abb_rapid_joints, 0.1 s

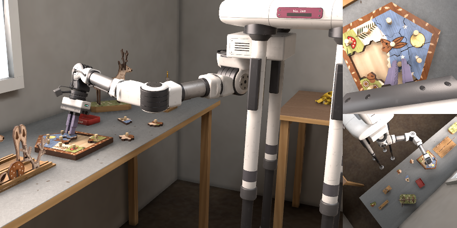R joints -68 86 83 88 114 99 -95, 772 303 896, 7 32 -94, 98 -20 0, 10. Torso joints 608. Base. Camera -262 1586 1385, 42 -87 -25, -90 -43 1
MoveAbsJ [-67.8,85.8,82.9,88.1,113.7,99.0,-95.4], vmax, fine, tool0;
g_MoveTo 10.4;
Set_torso [608.1];
Set_base [0.0,0.0,0.0];

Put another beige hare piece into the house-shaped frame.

MoveAbsJ [-67.8,85.5,83.3,88.1,114.1,98.6,-95.4], vmax, fine, tool0;
g_MoveTo 0.3;
Set_base [0.0,0.2,0.0];
